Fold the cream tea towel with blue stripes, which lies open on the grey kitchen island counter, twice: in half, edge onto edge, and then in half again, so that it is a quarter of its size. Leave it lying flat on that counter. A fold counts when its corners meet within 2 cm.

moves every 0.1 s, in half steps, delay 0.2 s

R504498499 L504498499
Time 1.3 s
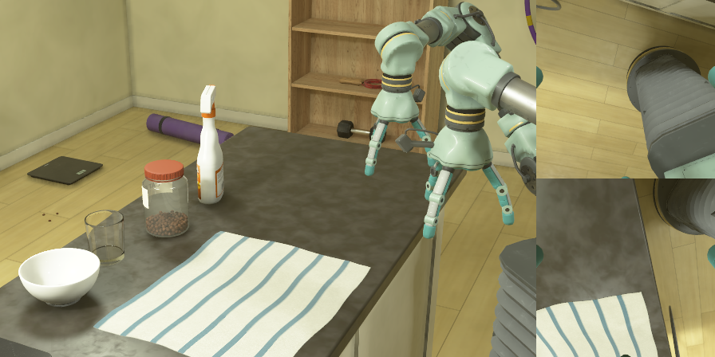C523 R569659650500600500533500406142t500418647i571541647m429541647e613603705 L581644552500600500467500594142t500582647i571459647m429459647e633606509

hold
R502496506500502500500
R501494515499504503500
R501492527497506503500
R502490540496510506500
R502490552494512506500
R502490563494516506500
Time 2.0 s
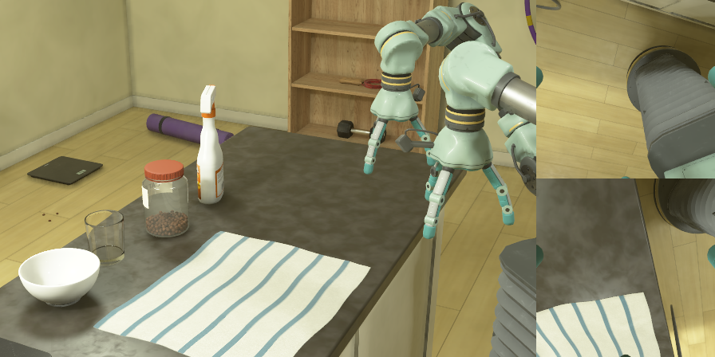C523 R569658651499600499531499405142t500418647i571541647m429541647e614604706 L581644552500600500467500594142t500582647i571459647m429459647e633606509

R502494571492518507500
R503498580490520508500
R505504583488520509500
R505512585488520507500
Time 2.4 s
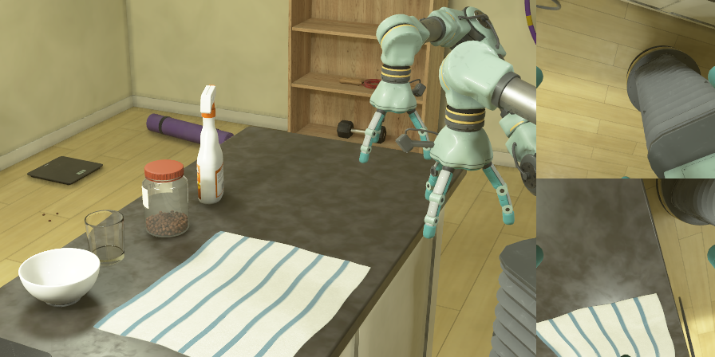C523 R568657661495600495524496403142t500418647i571541647m429541647e620608714 L581644552500600500467500594142t500582647i571459647m429459647e633606509

R507520585485518505500
R507530578484518504500
R506540570482516502500
R502548559482514502500e509608554
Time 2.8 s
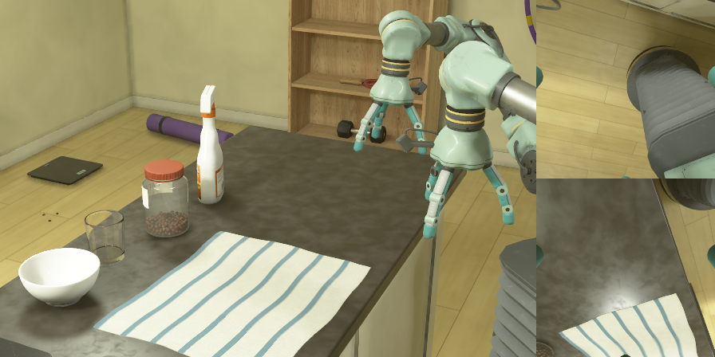C523 R569659675491599488513490401142t500418647i571541647m429541647e627618725 L581644552500600500467500594142t500582647i571459647m429459647e633606509

R499554543481510500500e495616546
R492558526481506500500e483618536
R488560509483500500500e470618524
R481560490483496500500e457614511
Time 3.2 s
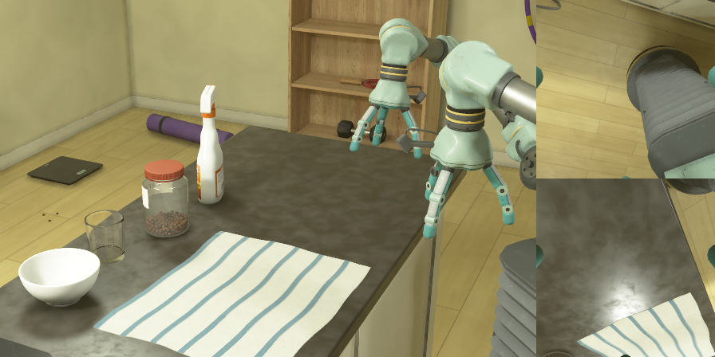C523 R569667685488597478505479402142t500418647i571541647m429541647e630636735 L581644552500600500467500594142t500582647i571459647m429459647e633606509

R475556473485492501500e444606499
R472550457487490500500e434598488
R469542443490486502500e425588476 Le499500503
R469532431492484503500e416578469
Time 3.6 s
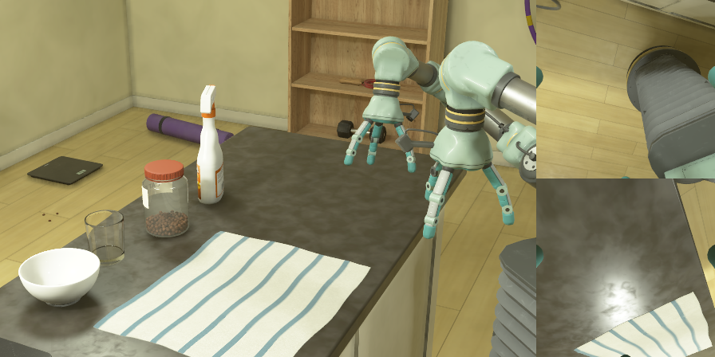C523 R565676685488594468506469405142t500418647i571541647m429541647e624654738 L581644552500600500467500594142t500582647i571459647m429459647e633607509

R467520420496482506500e410566456
R466510412498480507500e404548447
R467498410501480508500e410532445
R472490410502480510500
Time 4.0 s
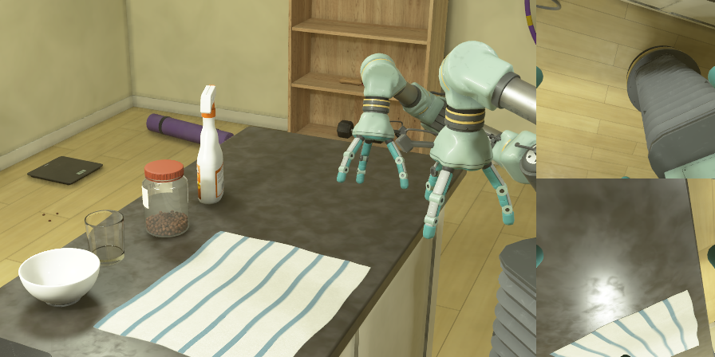C523 R560683675490592462514464408142t500418647i571541647m429541647e612667733 L581644552500600500467500594142t500582647i571459647m429459647e633606509

R477482413504480511500
R481478418507482512500
R485476424507484512500
R488474432509486512500
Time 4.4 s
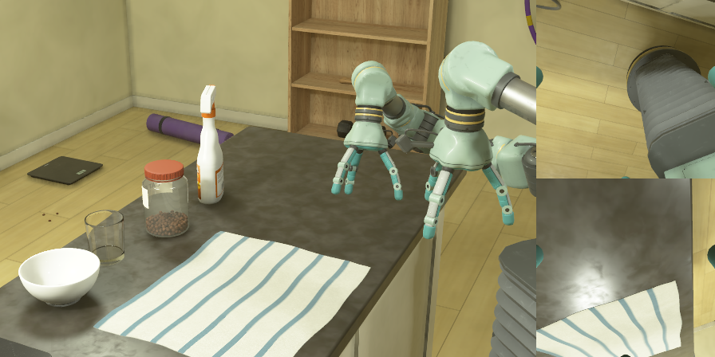C523 R555682661490592462526466410142t500418647i571541647m429541647e598671724 L581644552500600500467500594142t500582647i571459647m429459647e633606510

R492474441508488510500
R494476449506490511500
R498478458505492509500
R499482468505494507500
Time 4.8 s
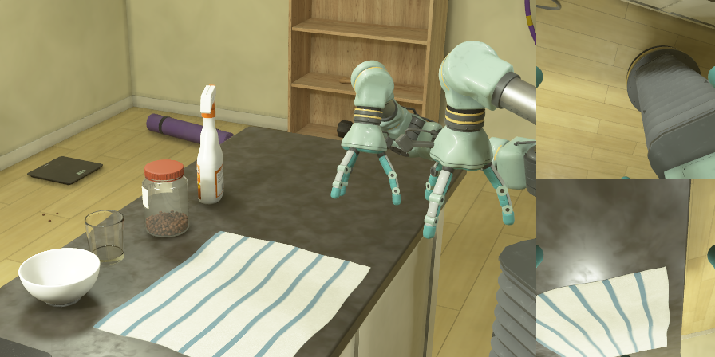C523 R552679648487593466536472411142t500418647i571541647m429541647e586668714 L581644552500600500467500594142t500582647i571459647m429459647e633606510

R501486480
R502492489
R502496495501498502500
hold
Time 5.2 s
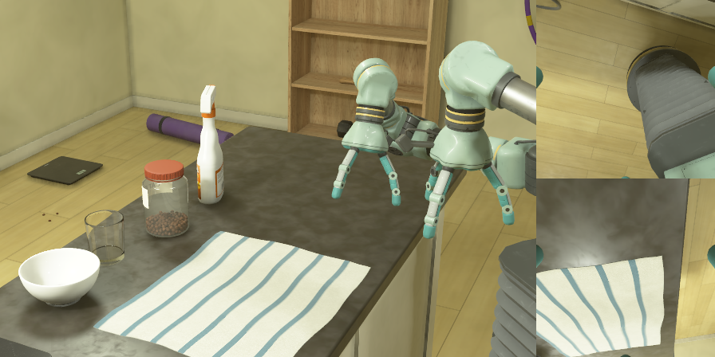C523 R551676644485593467540476412142t500418647i571541647m429541647e583667711 L581644552500600500467500594142t500582647i571459647m429459647e633606510

hold
hold
hold
hold
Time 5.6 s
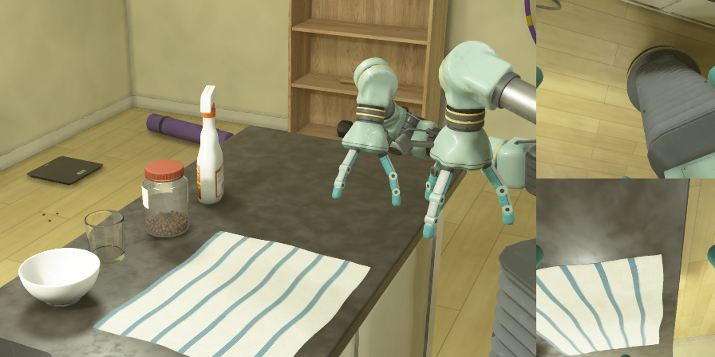C523 R551676643484593468541476412142t500418647i571541647m429541647e583667710 L581644552500600500467500594142t500582647i571459647m429459647e633606510

R504494499
R506494498
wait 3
R485502493504498499500
R463510486509496497500
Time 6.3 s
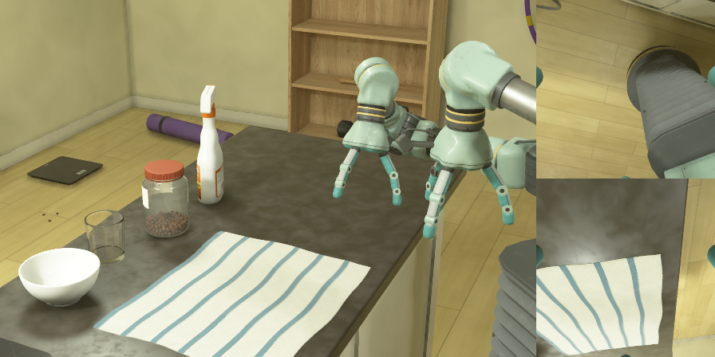C523 R551676643484593468541476412142t500418647i571541647m429541647e583666710 L581644552500600500467500594142t500582647i571459647m429459647e633606510

R435520474517494494500e467474455
R416528467522492490500e459462440
R401534461524490491500e454454425
R394538460526490490500e451452411
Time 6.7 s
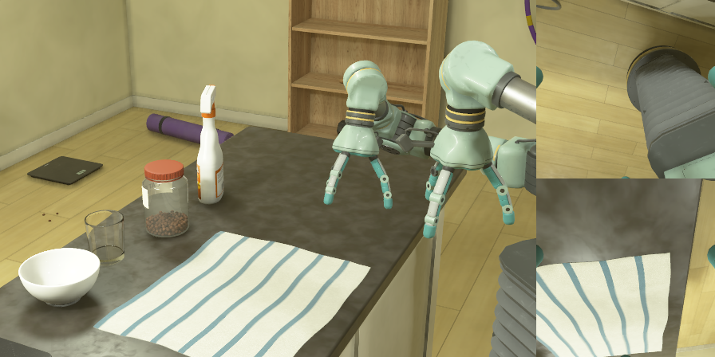C523 R545678641487595472542480412142t500418647i571541647m429541647e580665707 L581644552500600500467500594142t500582647i571459647m429459647e633606510

R390538461529490492500e449448395
R388538462529490492500
R395546463527490492500
R407554466523490494500
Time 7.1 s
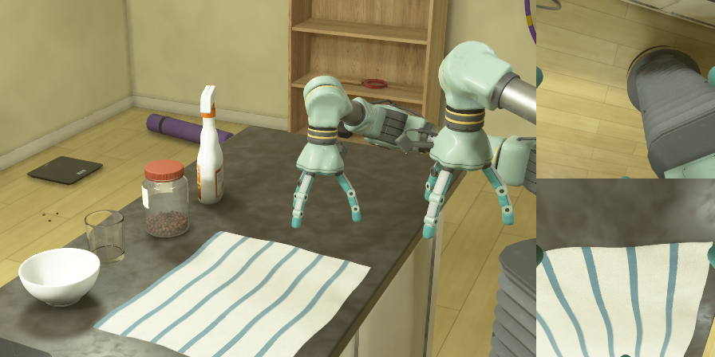C523 R527685635495599486547490412142t500418647i571541647m429541647e573657694 L581644552500600500467500594142t500582647i571459647m429459647e633606509

R428564473516494496500
R449570482510496498500
R471566489
R485558493
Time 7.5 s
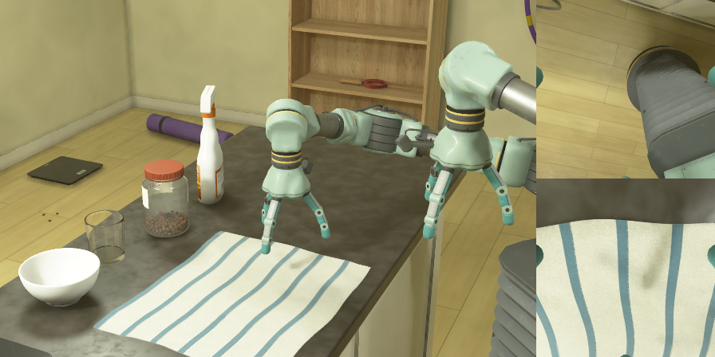C523 R512694630500600498551498414142t500418647i571541647m429541647e566653676 L581644552500600500467500594142t500582647i571459647m429459647e633606510

R494542496
R499532496
R501520497
R501510497
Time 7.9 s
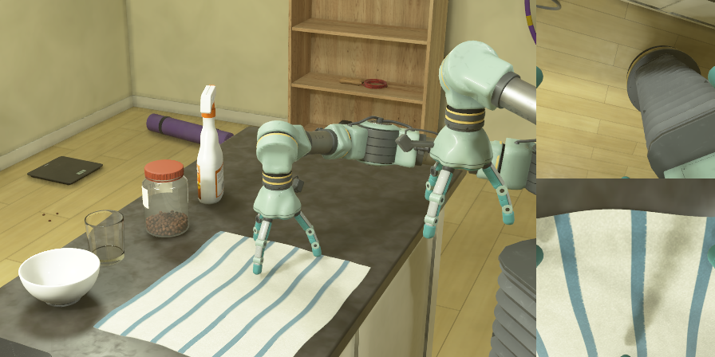C523 R509703630500600500551500414142t500418647i571541647m429541647e565658672 L581644552500600500467500594142t500582647i571459647m429459647e633606510

hold
hold
hold
R502504499
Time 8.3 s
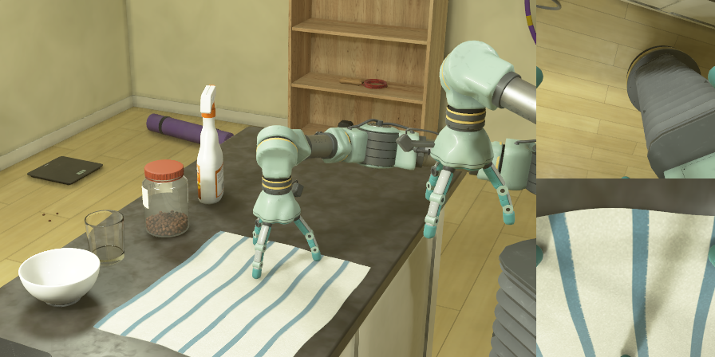C523 R509705629500600499551500414142t500418647i571541646m429541647e564660671 L581644552500600500467500594142t500582647i571459647m429459647e633606510

R506504504
R508504510
R514504522
R521506535
R532506552
R536506566
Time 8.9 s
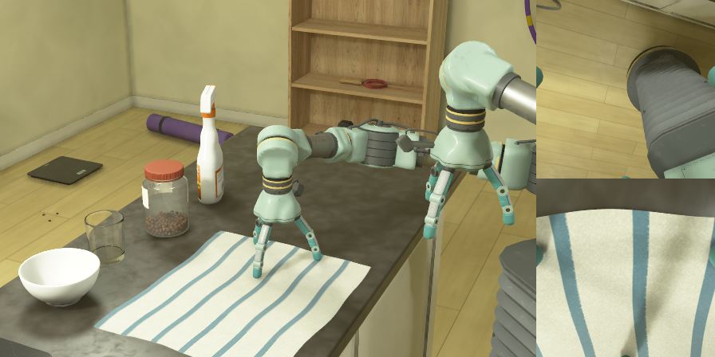C523 R509705630500600500551500414142t500418647i571542646m429541646e565660673 L581644552500600500467500594142t500582647i571459647m429459647e633606510

R542506574i499499501
R543506578
R543506578i499498501
R543506578
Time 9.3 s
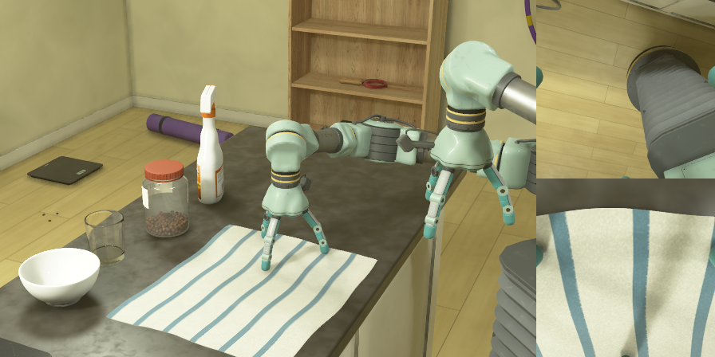C523 R514705639500600499551500414142t500418647i571542646m429541646e568661683 L581644552500600500467500594142t500582647i571459647m429459647e633606510

R543506578
R543506578
R542506576
R541506572i500497500
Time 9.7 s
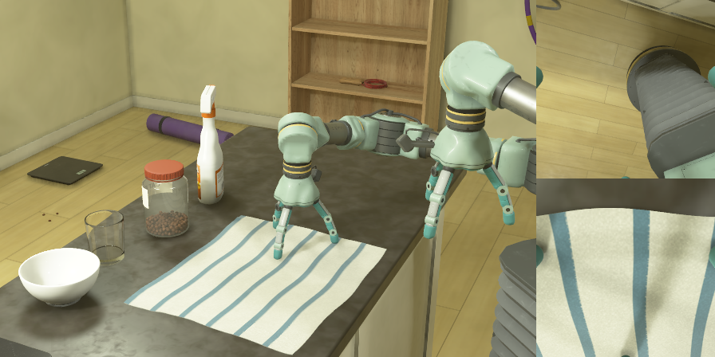C523 R521705653500600500551500414142t500418647i571542647m429541646e575662699 L581644552500600500467500594142t500582647i571459647m429459647e633606510

R536506566
R531506557
R525504544i500497501
R520504533
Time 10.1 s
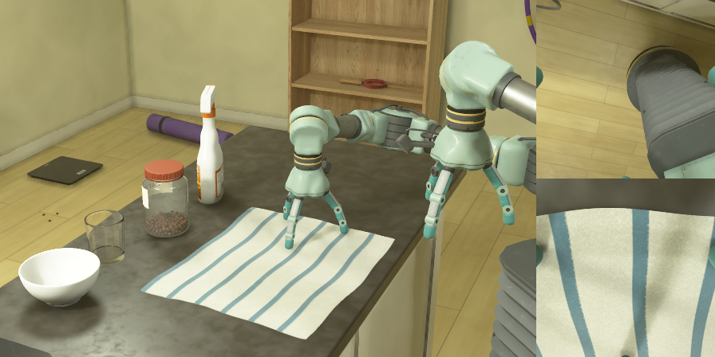C523 R526705662500600500551500414142t500418646i571541646m429541646e580662706 L581644552500600500467500594142t500582647i571459647m429459647e633606510

R514504521
Ri499498501
hold
Ri498498501
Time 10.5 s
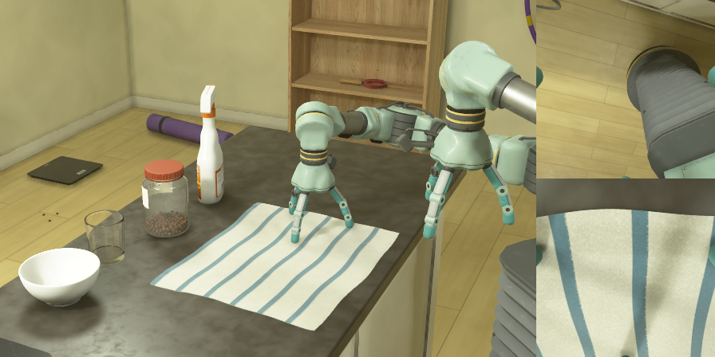C523 R529705668500600500551500414142t500418646i572540646m429541646e584662711 L581644552500600500467500594142t500582647i571459647m429459647e633606510

R505506502500500500500m501499501
Rt500501501i498499501
Lt500494500i496502500m504502500
Li482510505m518510505
R503506503 Lt500496500i482511506m518511506
Rm502499500 Li482511504m518511504
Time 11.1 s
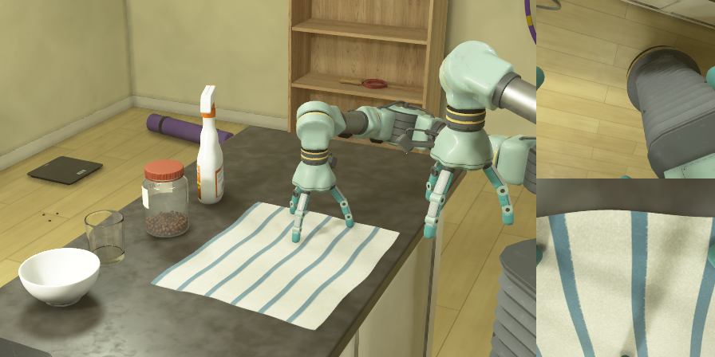C523 R530705669500600500551500414142t500417647i571540647m428541647e584662711 L581644552500600500467500594142t500579647i569460647m431460647e633606510

Li487508502m513508502
Ri499499501 Li491505500m509505500
Li493504499m507504499
Li494503499m506503499
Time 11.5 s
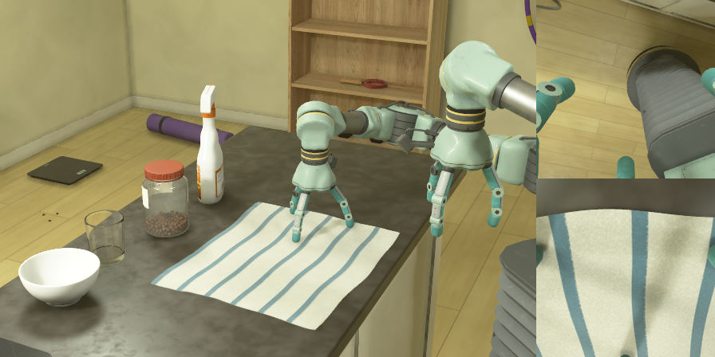C523 R530705669500600500551500414142t500418647i571541647m429540647e584662711 L581644552500600500467500594109t500577647i548472652m452472652e633606510

Rt500502500m501500501 Li494503498m506503498
Lt500501500i494503498m506503498
Lt500502500i495503498m505503498
Rt500501500 Li495503498m505503498
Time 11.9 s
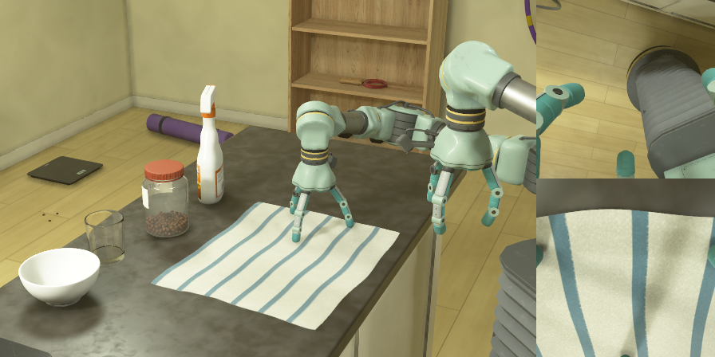C523 R530705669500600500551500414142t500418647i571541647m429541647e584662711 L581644552500600500467500594098t500577647i541477650m459477650e633606510

Rm501500500 Lt500502499i495503497m505503497
Lt500501500
Lt500501500
hold
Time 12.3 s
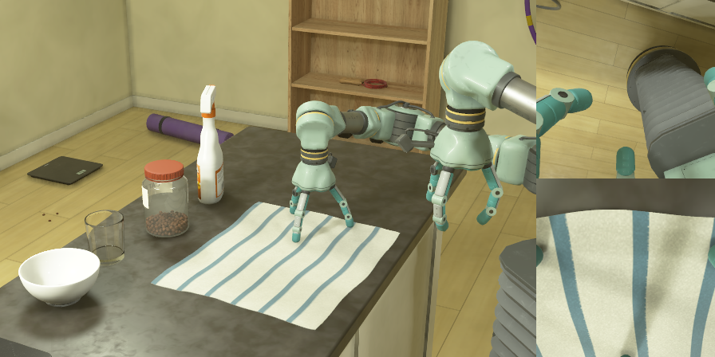C523 R530705669500600499551499414142t500418646i571541647m429541647e584662711 L581644552500600500467500594089t500579646i534480647m466480647e633606510

L504496499
L506496498
hold
Rt500501501
hold
Rm500500501
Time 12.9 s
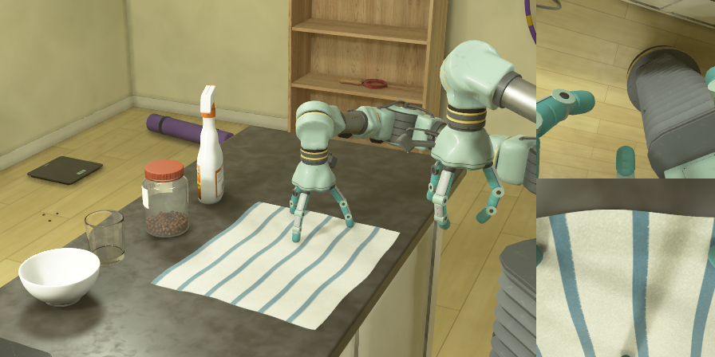C523 R530705669500600500551499414142t500418646i571541647m429541646e584662711 L581644552500600500467500594088t500580647i533481646m467481646e633606509

Ri499499500
R503502501t500505501i496497500m504497501 L501500502
R499486498501498502500t500512500i489494500m511494500 L490508519503494503500
R494464496501496504500i489494500 L478520540506488506500
R482440492504494505500t500510500i490494500m509495500 L464532566510480509500
R469422486506490506500t500506499i491495499m508495499 L456542584512472510500
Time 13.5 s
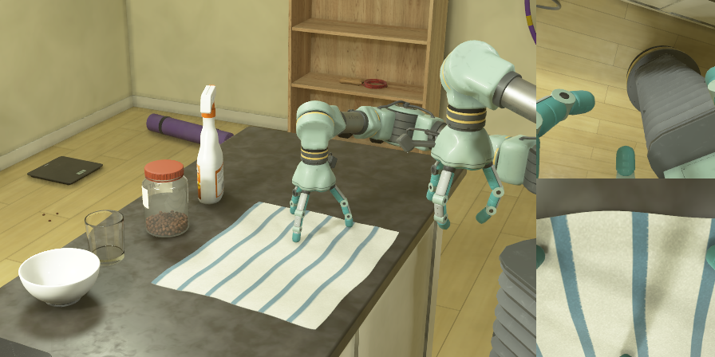C523 R529705669500600500552500414133t500426647i564537647m435537647e584661711 L580645553499600501466499594088t500580647i533481646m467481646e632607510

R452424479510484509500t500506500i490494500m509495500 L450546597516468514500
R437436474513478512500t500505500i490494500m509494500 L448548602517466513500
R423450470516474515500t500506500i489494500m510494500 L446550604518466515500
R414458469517472517500t500507500i490494500m509494500 L445550607518466515500
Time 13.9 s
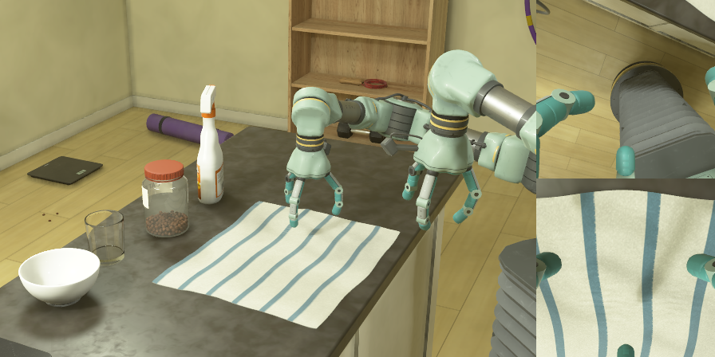C523 R525695667497600502556504417112t500434647i554531646m445532647e581656707 L574650565494600505454492589088t500580647i533481646m467481646e625612514

R412460468518472519500t500508500i490494500m510494500 L446550609518464515500
R412462468518472519500t500509500i490494500m510494500 L446550609518464515500e442556563
R412462468518472519500t500509500i490494500m510494500 L448550608516464515500e446558568
R412462468518472519500t500509500i496498500m510494500 L447550606516466515500
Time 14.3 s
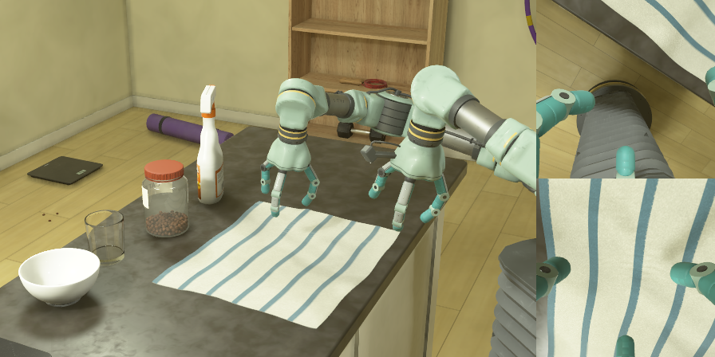C523 R511688663488599510567516427089t500442647i542524647m456525647e575649695 L564659582485598513440481577088t500580647i533481646m467481646e616620522

R412464468518472519500t500508500i496498500m505497500 L447550606516466515500
R414464469515472518500t500511500i497498500m504498500e476476404 L448546602518468515500
R424468472514474516500t500505500i499499500e479482408 L455542593516470514500
R435470474512478515500t500511498i484491496m517491495 L461536580513474512500
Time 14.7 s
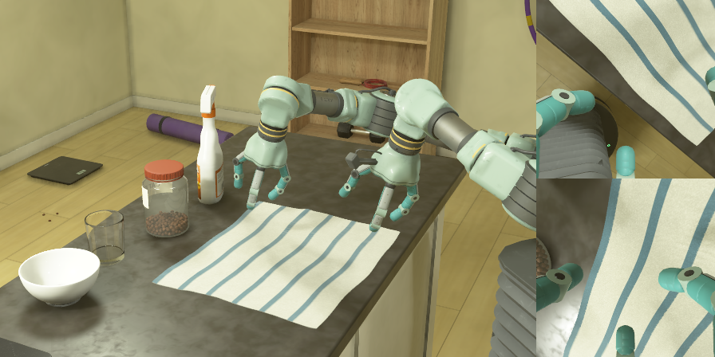C523 R496682658476596516575529440068t500453647i534520647m466519647e570645682 L554667600474595517428469562088t500580647i533481646m467481646e608628533

R450476480511482513500t500503500i499499500m501499500 L470530564510478509500
R462482484508488510500t500509498i491495497m509495497 L477522549509484507500
R478488491506492506500t500501501i506504502m493504502 L487512530
Rm495503501
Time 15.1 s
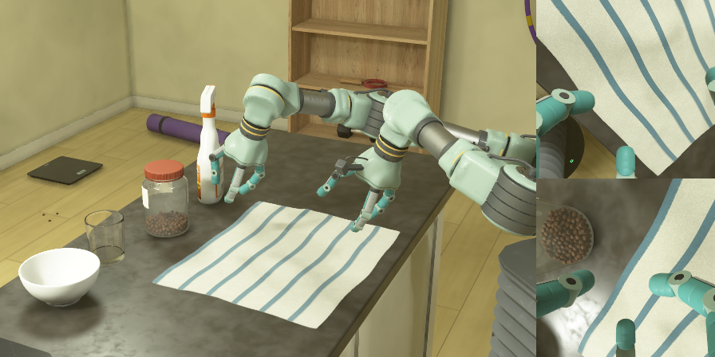C523 R483678654466592519579539453047t500463646i525514645m476514645e567642669 L547674614465592520421460547088t500580647i533481646m467481646e604634544

Rt500498501 L501498504501498502500
R504496499501500502500
R506496498
hold
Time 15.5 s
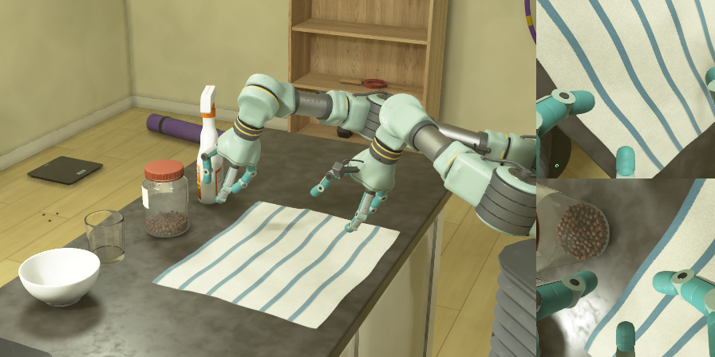C523 R480677653463591520580542457054t500464647i530518647m470517646e566642664 L544676618463591520420458543088t500580647i533481646m467481646e603636547

hold
R506516498 L501518497
R504538499 L501542497
R504570499 L499574498
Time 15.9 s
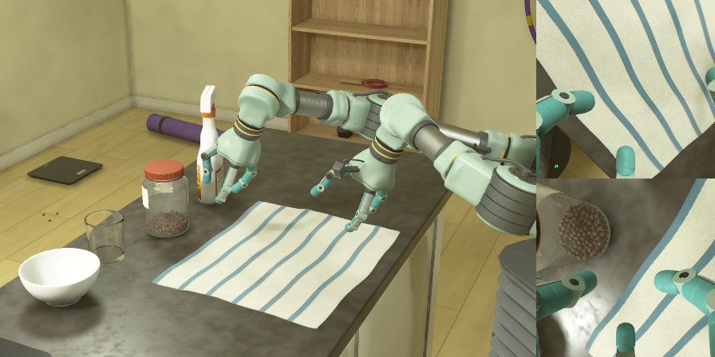C523 R480677653463591520580542457056t500464647i531518647m469518647e566642664 L545676618463591520420458543088t500580647i533481646m467481646e603636547

R501590497498498501500 L500596500
R501598497 L500604500
R504594499 L502600499
R506580498 L504584499
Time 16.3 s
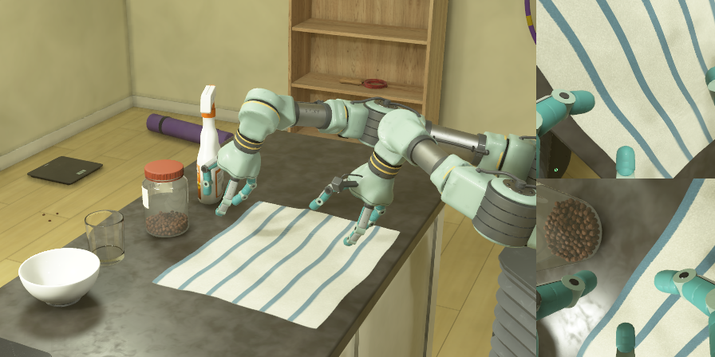C523 R479686653463591520580542457056t500464647i531518647m469518647e566647668 L544685618463591520420458543088t500580647i533481646m467481646e601642546

R506564498 L504566499
R506544498 L504546499
R504528499 L504528499
R504514501 L504514499
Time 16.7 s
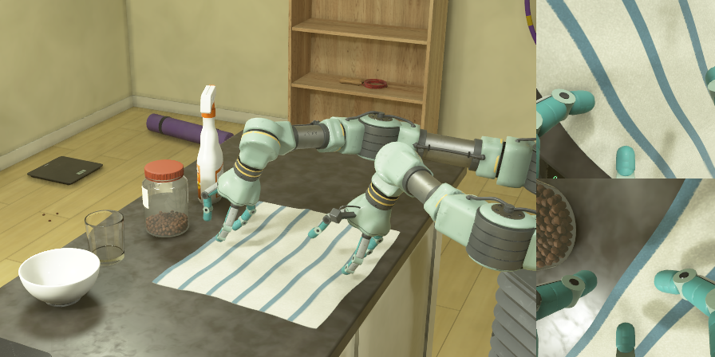C523 R479700653463591520580542457056t500464647i531518647m469518647e565655672 L544701618463591520420458543088t500580647i533481646m467481646e599651544

Li500499501m500499501
Li499497502m500497502
Li499494502m500494502
R500508500i501504501m500503501 Li499492502m500492502
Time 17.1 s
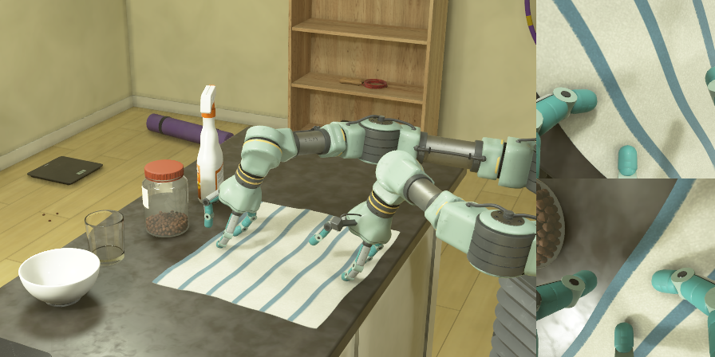C523 R480703653462590519580543457054t500464647i530516646m469516646e565657672 L544703618462590520420457543086t500580647i533484646m467484646e599654544

Ri502504501m500504501 Li499490502m500489502
Rt500509500i493498501m508498501 Lt500481500i492503500m508503500
R502510499t500512500i490496501m511496501 L504512499t500477500i488506500m512506500
R504510499t500512500i489496500m511495500 L504514499t500479499i488506499
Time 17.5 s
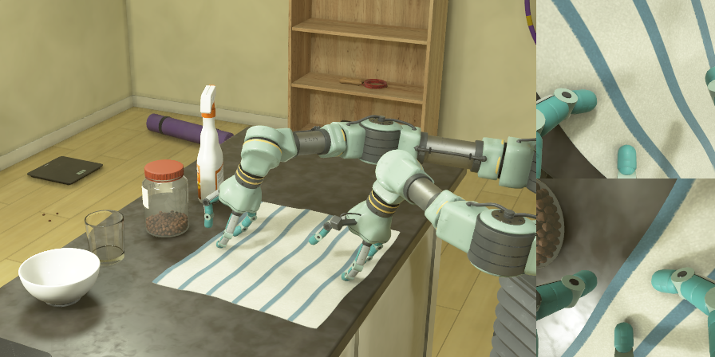C523 R480703653462591519580542457054t500464647i531516646m469516646e565657672 L544703618462590520420457543087t500580647i532482647m467482647e599653544

R506508500t500512500i489496500m512495500 L503510497t500484499i488505500m512505500
R506506500t500512500i489496500m511496500 L506508498t500486500i489504500m511504500
R506504500t500508500i492498501m507498501 Lt500487500i490504500m510503500
R508504497t500505498i494499498m506498498 L506508498t500488500i495500500m505500500
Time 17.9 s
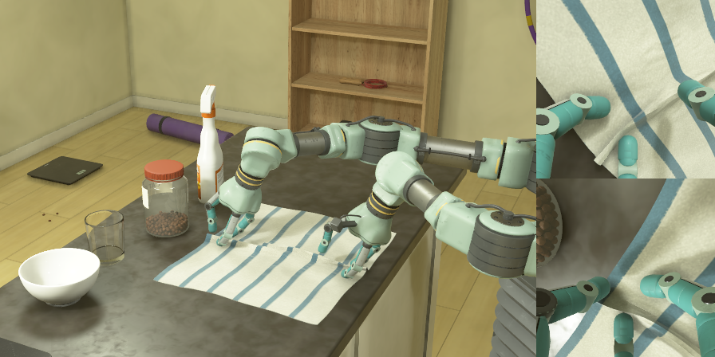C523 R480704652462591519580542457029t500478647i521509646m480509646e565658673 L544704618463591520420458543051t500555646i521490646m479490646e599654544

Rt500511495i486494493m514494493 Lt500488500i496500501m504500501
R506504498t500517491i480490488m521490487 L505506496t500488500m502499501
R506502498 L505508496t500488500
R506502498 Lt500488500i500498501
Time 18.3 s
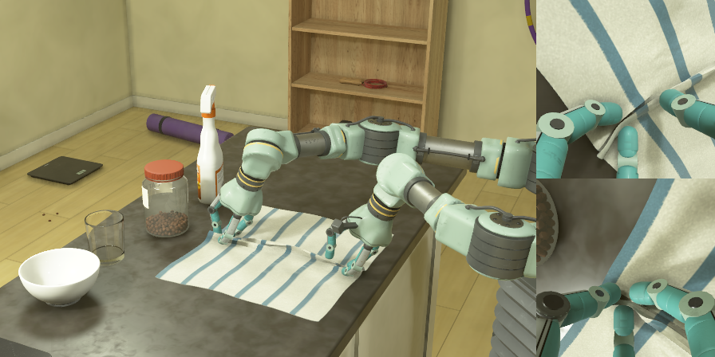C523 R480705652462591519580542457007t500488645i510505644m490504644e565658673 L545705618462590520420457543027t500539647i512495646m488495646e599654543

R506504498 L506508498t500488500
L506510498t500488500
R506506498 L505510496t500490500i500497501
R506508498 L505510496t500495497i490502497m509501497
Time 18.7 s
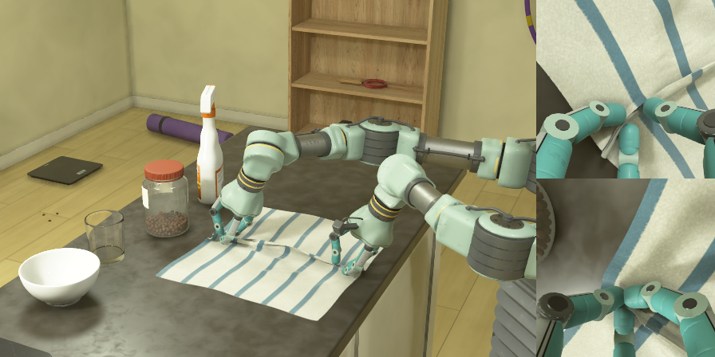C523 R481705652462591519580542457001t500491644i507502643m491503643e565658674 L545705618462590520421457543014t500524647i510498645m489497645e599654543

R506508498 L505512496t500490494i481506491m518506491
R506508498 L505510496t500486492i477509487m522509487
Lm522507487
R504510499 L504508499
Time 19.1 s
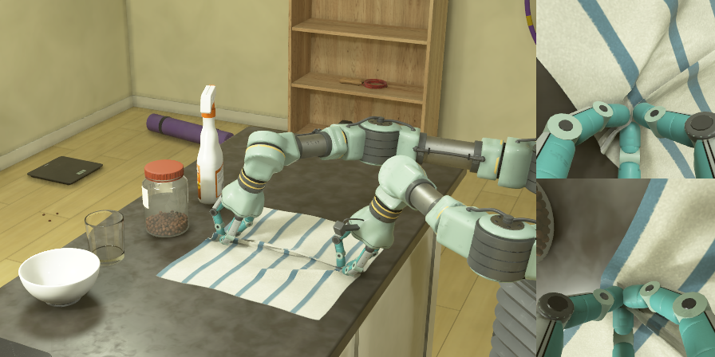C523 R481705652462590519580543457001t500491644i507501642m491503643e565659674 L545706617462590520421457543005t500515645i508501644m492501644e599655542

hold
Lt500489494i479506488m520505488
Li480505489m519504489
R504508499 Lt500490495i481504490m519504490
Lm518503490
Lt500509501i494494499m506493499
Lt500512502m506494498
Lt500515504i493494498m507494498
